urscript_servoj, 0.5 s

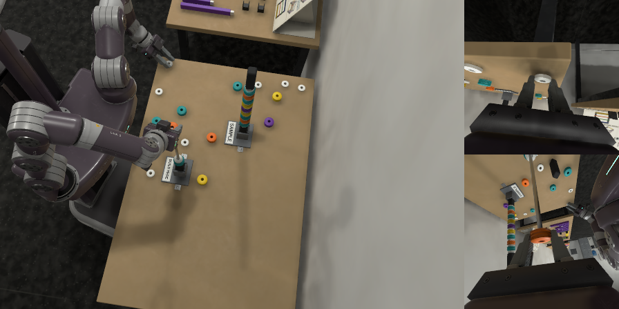R joints -23 10 -3 124 -120 -51 67, 330 91 402, -6 70 -71, -100 -9 0, 37. L joints 115 63 24 87 -120 -48 7, 62 519 24, 71 0 -70, 0 100 0, 29. Torso joints 679. Base. Camera 682 -371 1568, -12 36 -93, 92 40 4
servoj([-0.4008, 0.1800, -0.0554, 2.1613, -2.0971, -0.8934, 1.1764]) # right
rq_move(154) # right
servoj([2.0136, 1.0997, 0.4182, 1.5200, -2.0994, -0.8401, 0.1264]) # left
rq_move(176) # left
set_torso([0.679])
set_base([0.000, 0.000, 0.0000])

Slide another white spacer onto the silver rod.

servoj([-0.3992, 0.2976, 0.1003, 2.2028, -1.8301, -0.7717, 0.7824]) # right
rq_move(179) # right
servoj([1.9232, 0.8236, 0.4647, 1.7849, -2.1694, -0.8288, 0.0698]) # left
rq_move(201) # left
set_base([0.000, 0.000, -0.0002])
